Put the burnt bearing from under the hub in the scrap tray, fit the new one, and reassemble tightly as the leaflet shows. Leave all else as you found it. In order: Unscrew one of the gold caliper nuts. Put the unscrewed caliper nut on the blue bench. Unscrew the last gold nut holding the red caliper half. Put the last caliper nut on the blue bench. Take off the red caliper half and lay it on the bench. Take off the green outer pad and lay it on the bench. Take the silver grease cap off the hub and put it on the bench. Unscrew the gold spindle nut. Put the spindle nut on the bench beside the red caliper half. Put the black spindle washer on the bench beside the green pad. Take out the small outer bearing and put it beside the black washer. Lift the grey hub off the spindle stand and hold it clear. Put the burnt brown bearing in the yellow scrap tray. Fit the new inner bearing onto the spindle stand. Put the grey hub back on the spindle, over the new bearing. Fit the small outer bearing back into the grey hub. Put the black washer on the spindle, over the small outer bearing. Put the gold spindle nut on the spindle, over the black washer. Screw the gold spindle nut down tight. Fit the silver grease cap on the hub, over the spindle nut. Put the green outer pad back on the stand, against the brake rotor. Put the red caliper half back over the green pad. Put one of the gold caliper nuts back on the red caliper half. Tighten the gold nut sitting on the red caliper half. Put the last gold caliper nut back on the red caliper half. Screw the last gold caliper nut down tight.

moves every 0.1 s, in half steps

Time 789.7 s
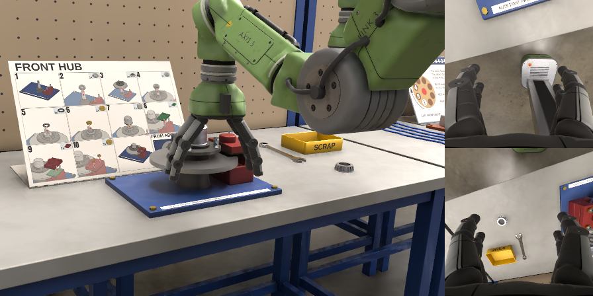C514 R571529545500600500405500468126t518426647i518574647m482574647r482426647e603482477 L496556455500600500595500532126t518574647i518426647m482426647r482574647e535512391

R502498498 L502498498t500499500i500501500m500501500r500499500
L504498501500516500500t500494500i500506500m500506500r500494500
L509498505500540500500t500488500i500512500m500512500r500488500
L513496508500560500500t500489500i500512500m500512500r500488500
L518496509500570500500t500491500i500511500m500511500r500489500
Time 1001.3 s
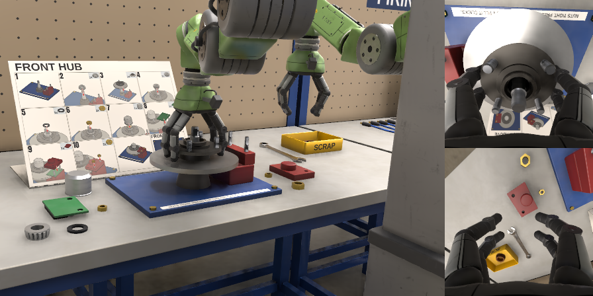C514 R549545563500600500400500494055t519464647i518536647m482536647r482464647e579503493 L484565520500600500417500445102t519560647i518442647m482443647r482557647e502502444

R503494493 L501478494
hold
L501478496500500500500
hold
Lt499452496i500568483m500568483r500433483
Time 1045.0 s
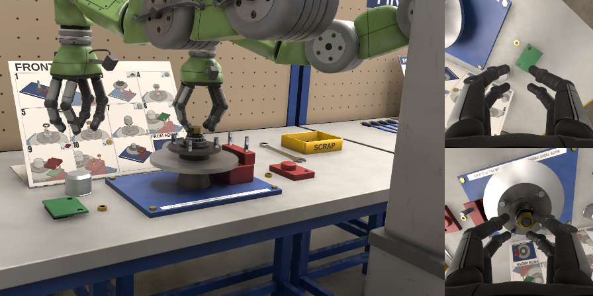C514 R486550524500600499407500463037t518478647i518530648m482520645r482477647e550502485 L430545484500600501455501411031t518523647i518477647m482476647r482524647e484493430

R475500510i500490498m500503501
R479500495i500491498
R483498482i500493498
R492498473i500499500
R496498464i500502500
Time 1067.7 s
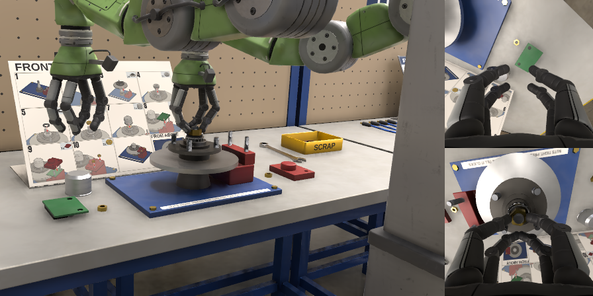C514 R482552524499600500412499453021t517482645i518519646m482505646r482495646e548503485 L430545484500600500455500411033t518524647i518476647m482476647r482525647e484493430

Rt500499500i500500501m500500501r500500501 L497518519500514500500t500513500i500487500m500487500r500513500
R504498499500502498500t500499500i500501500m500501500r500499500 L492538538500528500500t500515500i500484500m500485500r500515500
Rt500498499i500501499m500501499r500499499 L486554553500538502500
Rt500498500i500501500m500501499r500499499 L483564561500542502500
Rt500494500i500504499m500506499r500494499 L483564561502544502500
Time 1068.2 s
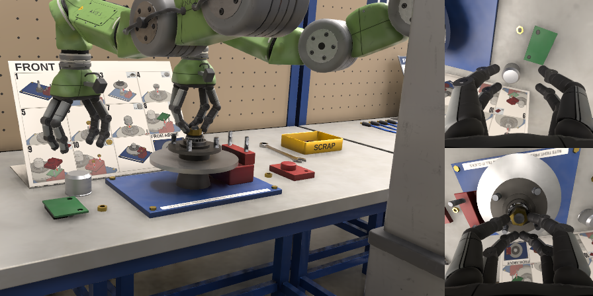C514 R482551524500600500412500453028t517478645i518522646m482508646r482492646e548502485 L426559496501600499431500428065t518541647i518459647m482460647r482540647e479496439

Rt501490501i500509500m500515500r500485500 L488554553502540502500
R504498497t501493501i500509500m500518501r500482501 L492542540502532502500
Rt501497501i500504501m500514501r500486501 L496528527502520502500
Rt501502500i500499500 L499516516502512502500
Rt500503500i500497500 L501506506502506502500
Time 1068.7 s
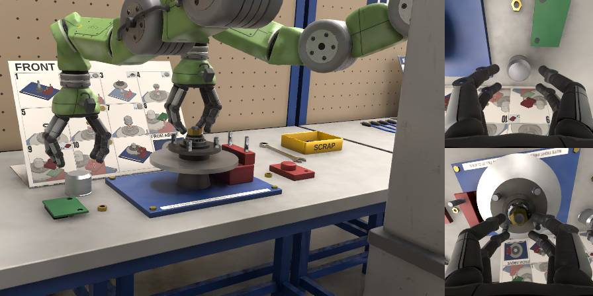C514 R482551524500600500411500454041t518472646i518529646m482525647r482474647e548502485 L423568505501600500417501445066t518541647i518459647m482460647r482541647e474496447

Ri500497500
Rt500501500m500501500 L502498500
R502496500 L502498500500500502500
R502482500
R504466499
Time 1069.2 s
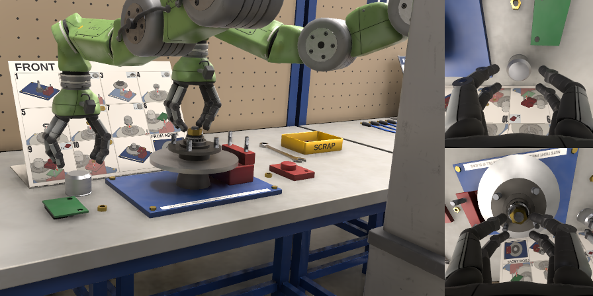C514 R482549524500600500411500453037t518473646i518527647m482526647r482474647e548502485 L423568505500600500417500445066t518541647i518459647m482460647r482541647e474496447

R506450499
R511442502
R527456514500504500500
R547480529500510500500
R570498544500514500500
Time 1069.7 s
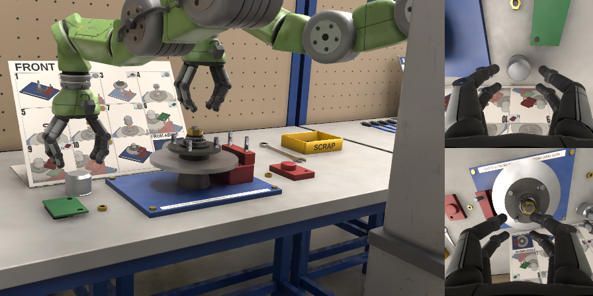C514 R489540528499600501409500458037t518473646i518526647m482527647r482474647e550498487 L423568505500600500417500445066t518541647i518459647m482460647r482541647e474497447

R590506557500516500500
R599510561500518498500
R601510561500518498500
R599510561500520498500
R599512561500520498500
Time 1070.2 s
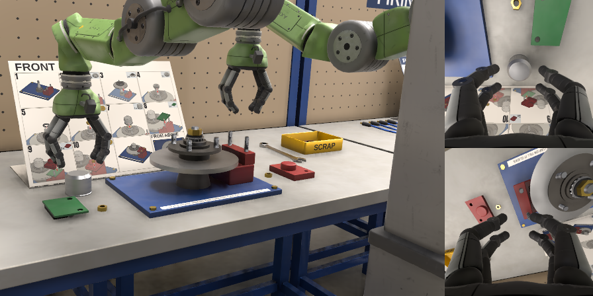C514 R514542545500600500404500474037t518473646i518526647m482527647r482474647e563502490 L423568505500600500417500445066t518541647i518459647m482460647r482541647e474496447

R597510562500518500500
R597510562500518500500
R596510560502518498500
R592510556502518498500
R578508546502514498500
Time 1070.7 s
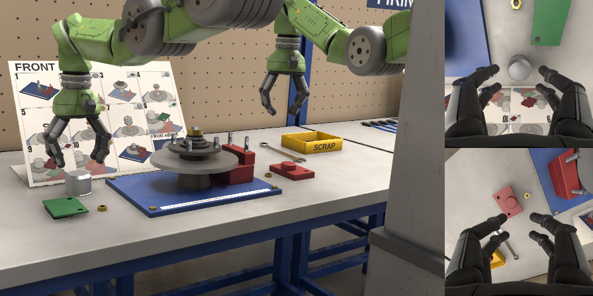C514 R539546561500600500401500490037t518473646i518526647m482527647r482474647e573504495 L423568505500600500417500445066t518541647i518459647m482460647r482541647e474497447

R562504537500512498500
R543502526500508500500
R527502514502504500500
R513500504
hold
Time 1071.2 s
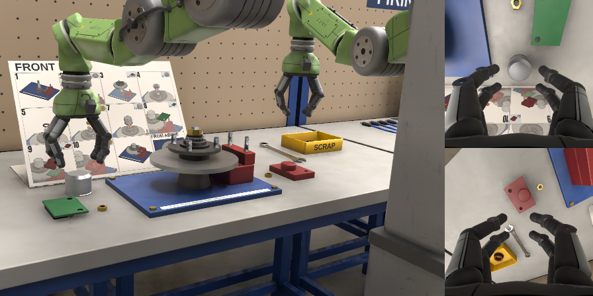C514 R547546567500600500400500494037t518473646i518526647m482527647r482474647e576504498 L423568505500600500417500445066t518541647i518459647m482460647r482541647e474497447

hold
R500498498
L502500498
L500514500
L498528500
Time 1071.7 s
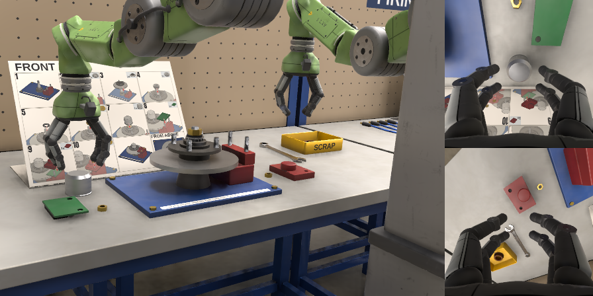C514 R547546567500600500400500494037t518473646i518526647m482527647r482474647e576504498 L423570505500600500417500445066t518541647i518459647m482460647r482541647e474497447

L500542498
L502548498500500500500
L502540498
L502524498
L502510498
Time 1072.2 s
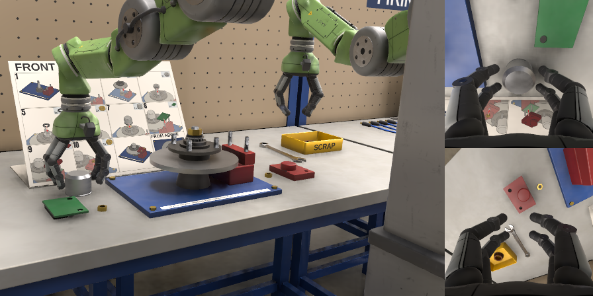C514 R547546567500600500400500494037t518473646i518526647m482527647r482474647e576504498 L423580505500600500417500445066t518541647i518459647m482460647r482541647e472498449

hold
hold
hold
Lt500494500i500506500m500506500r500494500
Lt500489500i500511500m500511500r500489500
Lt500488500i500512500m500512500r500488500
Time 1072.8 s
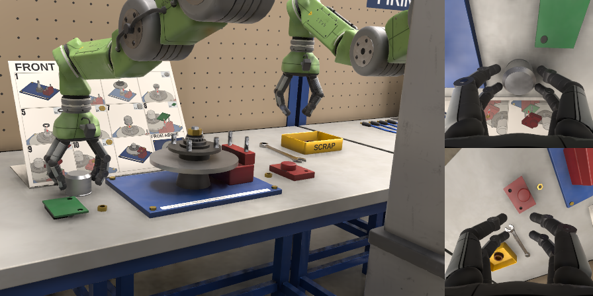C514 R547546567500600500400500494037t518473646i518526647m482527647r482474647e576504498 L423580505500600500417500445057t518536647i518463647m482464647r482536647e472498448

Lt500487500i500512500m500512500r500488500
Li500509500
Lt500496499i500505499m500504499r500496499
Lt500496498i500508498m500506498r500495498
Lt500497498i500506498m500505498r500497498
hold
Li500505498m500503499
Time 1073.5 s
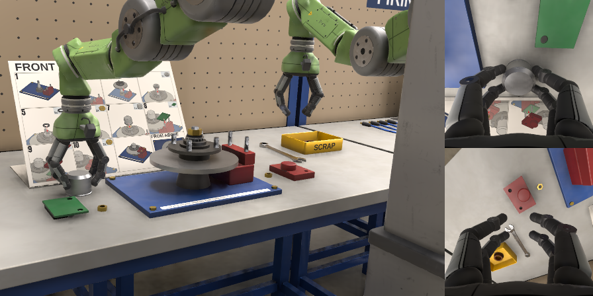C514 R547546567500600500400500494037t518473646i518526647m482527647r482474647e576504498 L423580505500600500417500445043t518529647i518471647m482472646r482528646e472498448

Lt500495498m500504499r500496499
Lt500494498i500506498m500505499r500495499
Li500508499m500506499r500494499
L502490498
L502478498
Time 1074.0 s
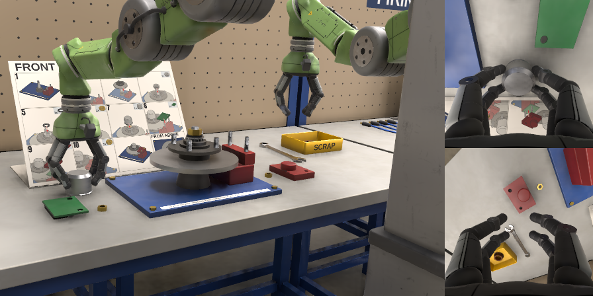C514 R547546567500600500400500494037t518473646i518526647m482527647r482474647e576504498 L423579505500600500417500445043t518529646i518471647m482472646r482527646e472498448

L502458498i500508498
L502436498
R502498498500502500500 L510428500
L527436504
R502498498500500500500 L550446508
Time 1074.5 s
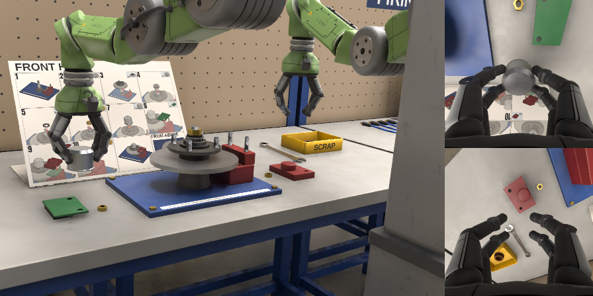C514 R547546567500600500400500495037t518473646i518526647m482527647r482474647e576504498 L425565506500600500417500445042t518529646i518471646m482472646r482527646e475496446

L573450515
L590452520
L595452522
L596450519
L596450519
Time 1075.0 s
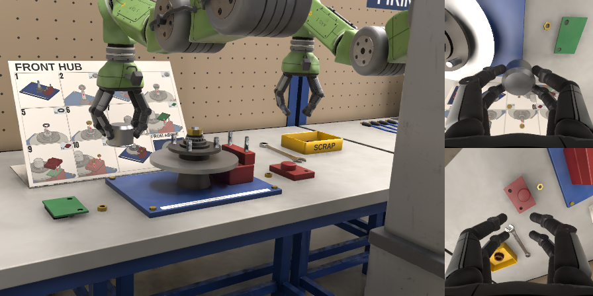C514 R547546567500600500400500495037t518473646i518526647m482527647r482474647e576504498 L447552511499600500417499445042t518529646i518471646m482472646r482527646e487494444

L596452521
L595452522
L595452522
L590452520
R502498498 L584458517e526480512
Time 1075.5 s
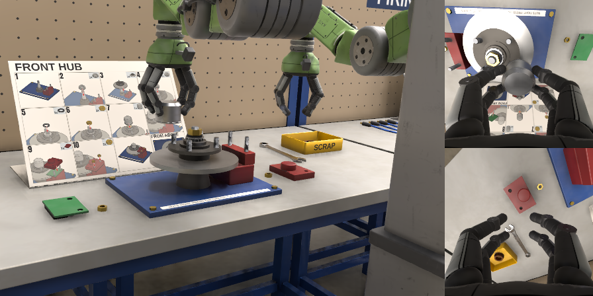C514 R547546567500600500400500495037t518473646i518526647m482527647r482474647e576504498 L471540517499600500417499445042t518529646i518471646m482472646r482527646e497488445

L571466513e522486513
L554486510
L535510507
L521524503
L508524499
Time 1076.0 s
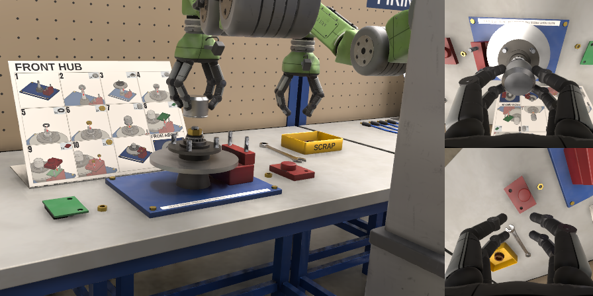C514 R547546567500600500400500495037t518473646i518526647m482527647r482474647e576504498 L484538520500600500417500445042t518529646i518471646m482472646r482527646e501488446

L502516498
hold
hold
hold
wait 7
Lt500495499m500507498
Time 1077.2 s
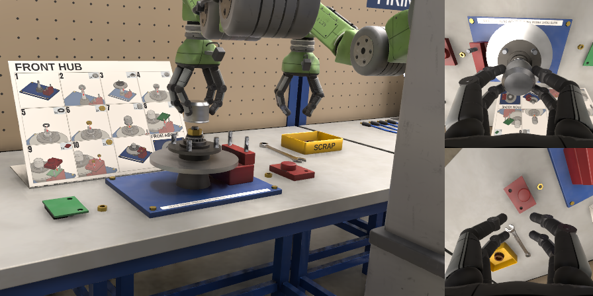C514 R547546567500600500400500495037t518473646i518526647m482527647r482474647e576504498 L484540521500600500417500445042t518529646i518471646m482472646r482527646e501489446

hold
hold
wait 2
L499500496
hold
hold
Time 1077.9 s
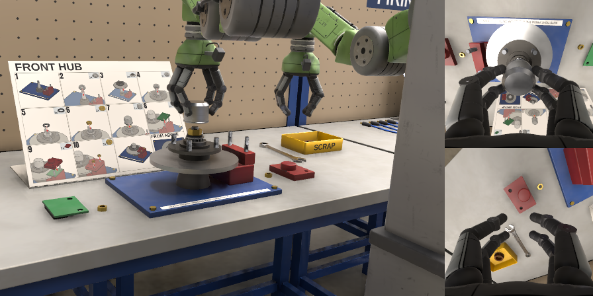C514 R547546567500600500400500495037t518473646i518526647m482527647r482474647e576504498 L484541520500600500417500445042t518529646i518471646m482473646r482528646e501489446

hold
L499510496
L499522494
L499532494
L497536496
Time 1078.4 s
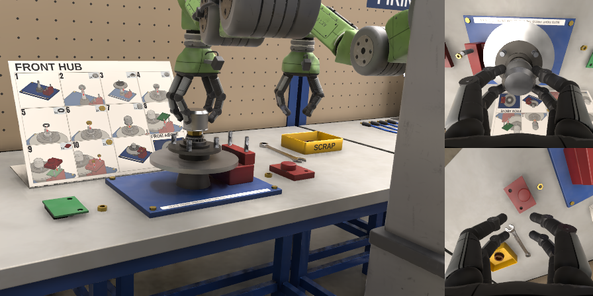C514 R547546567500600500400500495037t518473646i518526647m482527647r482474647e576504498 L484546520500600500417500445042t518529646i518471646m482473646r482528646e501491445

L497532496
L499520496
L501514496
L502516498
L502516498
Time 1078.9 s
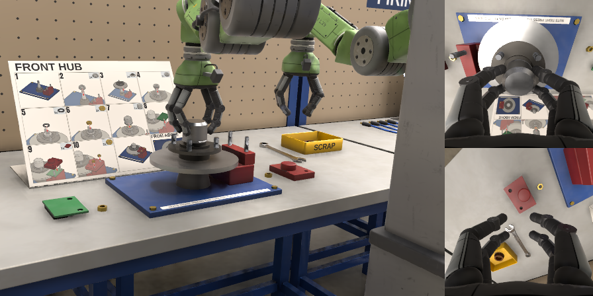C514 R547546567500600500400500495037t518473646i518526647m482527647r482474647e576504498 L484552520500600500417500445042t518529646i518471646m482473646r482528646e501494445

L500514498
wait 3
Lt500491498i501511497m501510497r501490497
Lt500480494i501526491m501525491r501475491
Lt500469488i501541481m501539482r501461482
Lt500467486i501545477m501543478r501457479
Li501545477m501543478r501458479
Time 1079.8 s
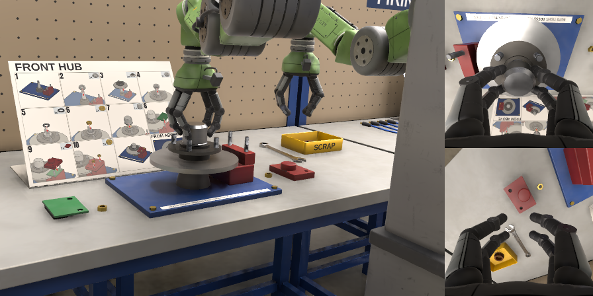C514 R547546567500600500400500495037t518473646i518526647m482527647r482474647e576504498 L484553520500600500417500445039t519526646i518472646m482474645r482525645e501495445

L501504496i501545477m501543478r501459479
L501506496i501545477m501543478r501459479
L501508496i501545477m501542478r501459479
L499510496
L499512496
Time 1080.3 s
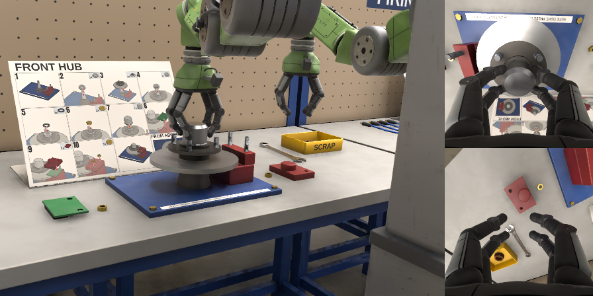C514 R547546567500600500400500495037t518473646i518526647m482527647r482474647e576504498 L484553520500600500417500445038t520526646i518472645m482474645r482525645e501495445

L499514496
hold
hold
R498498498 L498500498500500500500t498469486i501545477m501543478r501459479
Li501545477m501543478r501459479
Li501545477m501543478r501459479
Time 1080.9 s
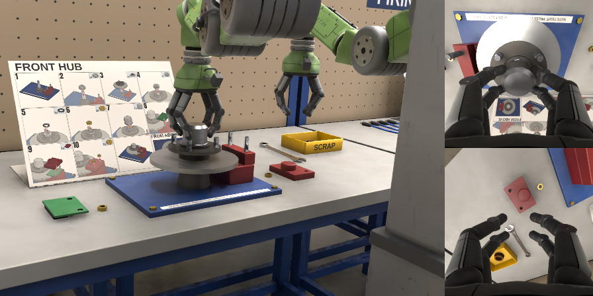C514 R547546567500600500400500495037t518473646i518526647m482527647r482474647e576504498 L484554520500600500417500445038t519526646i518472645m482474645r482525645e501495445

Li501545477m501543478r501459479
R500496498 L500498498i501545477m501543478r501459479
R500496498 Li501545477m501543478r501459479
Li501545477m502543478r502459479
Li502545477m502543478r502459479
R500494498 Li502545477m502543478r502459479
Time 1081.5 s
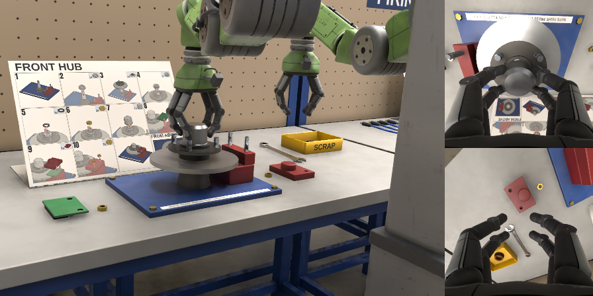C514 R547546567500600500400500495037t518473646i518526647m482527647r482474647e576504498 L484553520500600500417500445038t519526646i518472646m482474645r482525645e501495445

Li502545477m502543478r502459479
Li502545477m502543478r502459479
R501500496 Li502545477m502543478r502459479
L500498498500500500500t499474490i502538484m502536484r502466485
Lt500490497i501516496m501515496r501486496
R500498498 Lt500501500i500500501m500500501r500500501
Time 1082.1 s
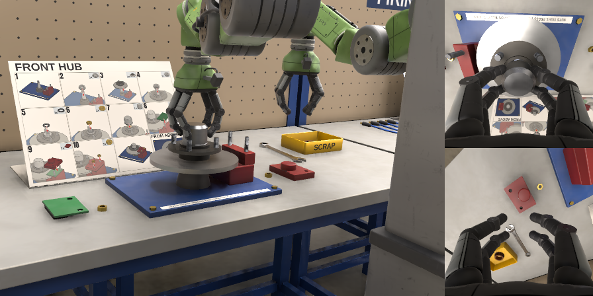C514 R547546567500600500400500495037t518473646i518526647m482527647r482474647e576504498 L484553520500600500417500445039t519527646i518472646m482474646r482525645e501495445

Lt500501500i500499500m500499500r500501500
L499500496t500501500i500499500m500499500r500501500
Lt500501499i500499499m500499499r500501499
Lt499505500i500496500m500495500r500505500
Lt499511500i500490500m500489500r500512500
Li500489501m500488501
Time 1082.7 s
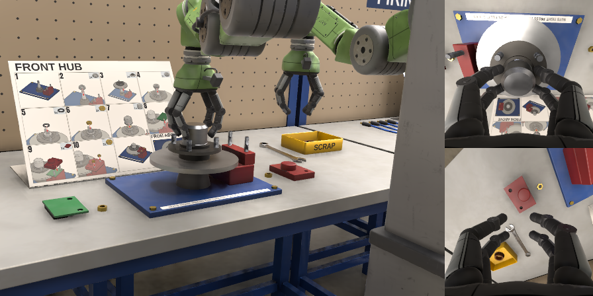C514 R547546567500600500400500495037t518473646i518526647m482527647r482474647e576504498 L484553520500600500417500445052t519534646i518466646m482467646r482532646e501495445

Lt500505500i500494500m500493500r500507500
Li500499500m500498500
L501494496t500500501r500501501
L501488496
L499472496i500501500
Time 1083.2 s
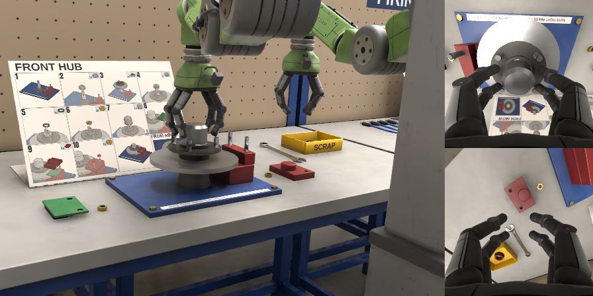C514 R547546567500600500400500495037t518473646i518526647m482527647r482474647e576504498 L484552520500600500417500445064t519539647i518460646m482460646r482540647e501495445

L499460496
L500460498
L500474498
L500486498
hold
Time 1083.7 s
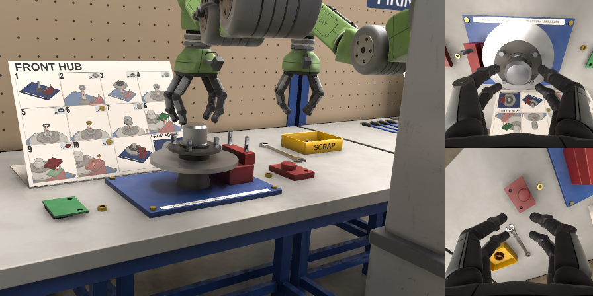C514 R547545567500600500400500495037t518473646i518526647m482527647r482474647e576504498 L484545520500600500417500445063t519539647i518461646m482460646r482540647e501491445

hold
hold
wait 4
L499486496t500505500i500495500m500495500r500505500
L499468496500502500500t500511500i500489500m500490500r500510500
L493450491500508500500t500516500i500484500m500485500r500515500
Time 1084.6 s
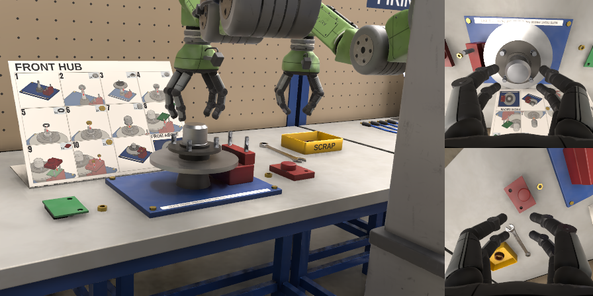C514 R547546567500600500400500495037t518473646i518526647m482527647r482474647e576504498 L484542520500600500416500445072t519544647i518457647m482457646r482543647e501490445

L481444485500514500500t500517500i500482500m500482500r500518500
L461460472500528500500t500513500i500487500m500486500
L445488458500542498500
L429516446500554498500
L418532440500560500500
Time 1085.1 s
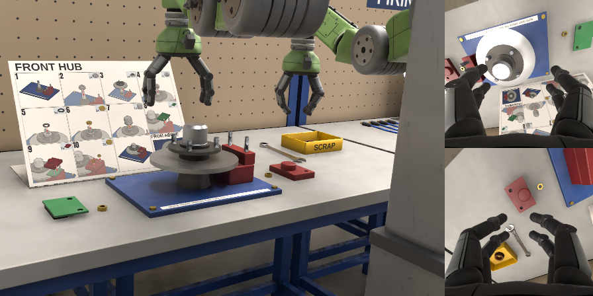C514 R547546567500600500400500495037t518473646i518526647m482527647r482474647e576504498 L473536512501600500404501473108t519562647i518439647m482438647r482561647e498489440

L415540436500562502500
L417540436500564502500
L417540438498564502500
L417540438498564502500
L417540438500564502500
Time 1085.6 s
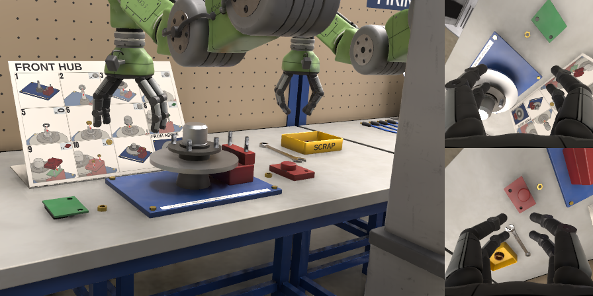C514 R547545567500600500400500495037t518473646i518526647m482527647r482474647e576504498 L450547495501600500405501531108t519562647i518439647m482438647r482561647e492500432

L415538438500564502500
L415540438500564502500
L420544442500562502500
L433558450500552502500
L449568461500540502500
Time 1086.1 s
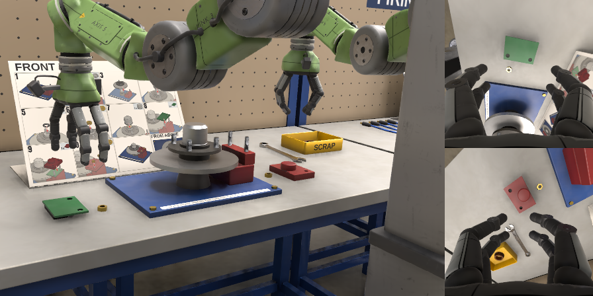C514 R547545567500600500400500495037t518473646i518526647m482527647r482474647e576504498 L429559480501600500436501576108t519562647i518439647m482438647r482561647e485508428

L470568476500524502500
L486560490500512502500
Re498498502 L498544498e500522500
L502526500
L504512499
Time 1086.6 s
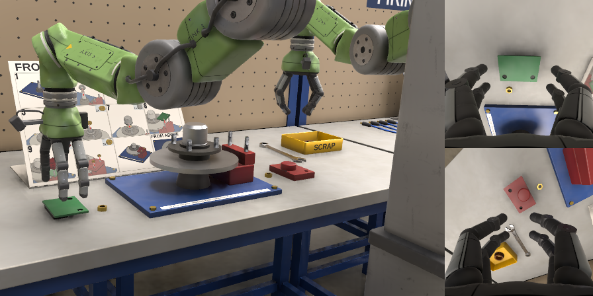C514 R547546567500600500400500495037t518473646i518526647m482527647r482474647e576504498 L424573477501600500445501584108t519562647i518439647m482438647r482561647e483514427

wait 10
L502498500
hold
L502498500
hold
hold
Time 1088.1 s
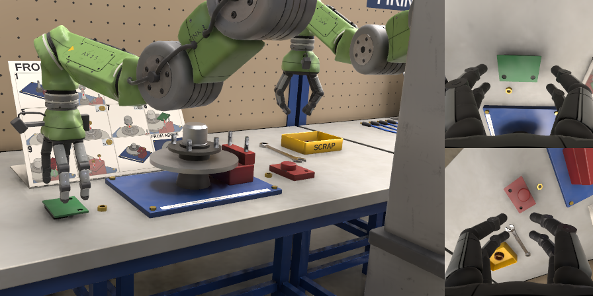C514 R547545567500600500400500495037t518473646i518526647m482527647r482474647e576504498 L425574477501600500445500584108t519562647i518439647m482438647r482561647e483514427

L502510498500500502500
L502524498
L502536500
L500538500
L500532498
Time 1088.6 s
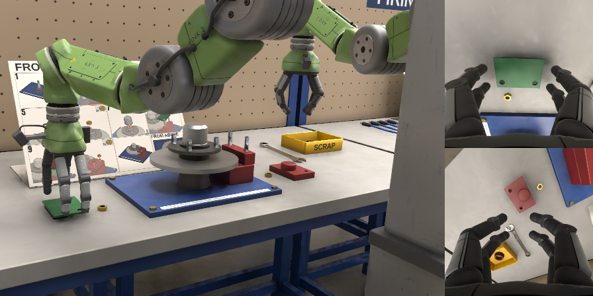C514 R547545567500600500400500495037t518473646i518526647m482527647r482474647e576504498 L425581477500600500445500584108t519562647i518439647m482438647r482561647e484515427

L502520498
hold
L502502498
hold
hold
L502498500t500496500i500502500m500503500r500499500
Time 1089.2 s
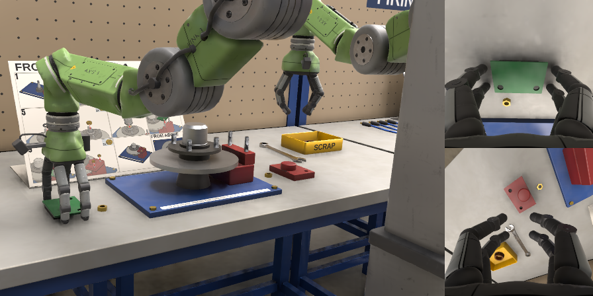C514 R547545567500600500400500495037t518473646i518526647m482527647r482474647e576504498 L425584477500600500445500584108t519562647i518439647m482438647r482561647e484516427

Lt500491500i500508500m500508500r500493500
Lt500488500i500511500m500512500r500489500
Li500512500m500512500r500489500
Lt500494500i500505500m500505500r500496500
Lt500504500i500504500m500504500r500497500
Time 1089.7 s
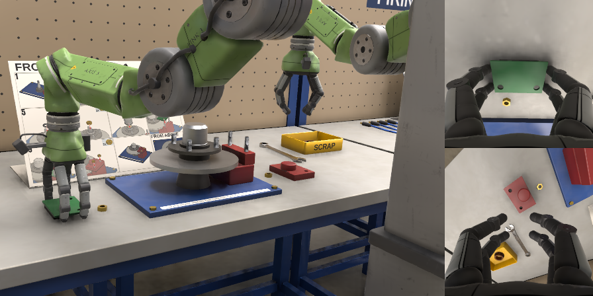C514 R547545567500600500400500495037t518473646i518526647m482527647r482474647e576504498 L425584477500600500445500584089t519552647i518447647m482447646r482553647e484516427

Lt500497500i500514500m500515500r500486500
Lt500488501i500525499m500525499r500476499
Lt500484500i500528498m500528498r500471498
Li500526498
Li500525498r500470498
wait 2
R511502502 L502484498
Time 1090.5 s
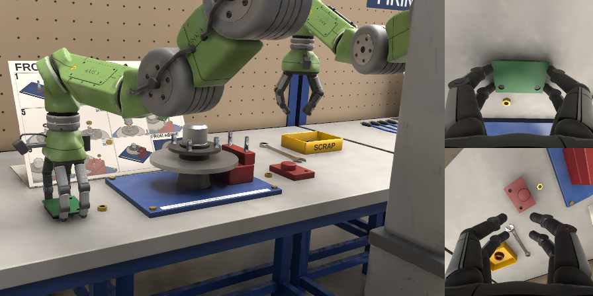C514 R547546567500600500400500495037t518473646i518526647m482527647r482474647e576504498 L425583477500600500445500584087t519553647i518451647m482450647r482553647e484516427

R520504511 L502466498
R533502519 L500438500
R544498525 L502414500
R547498527 L504398501
R540498522 L511394506
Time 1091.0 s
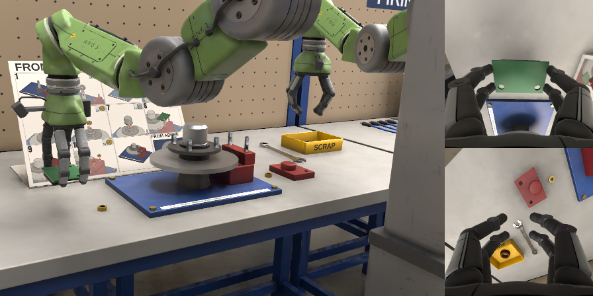C514 R556546573500600500400500495037t518473646i518526647m482527647r482474647e579503501 L425564478499600500445499583087t519553647i518451647m482450647r482553647e484512427

R529498516 L529408520
R518498509 L550426533
L570448546
L584464556
R502498498 L590472559
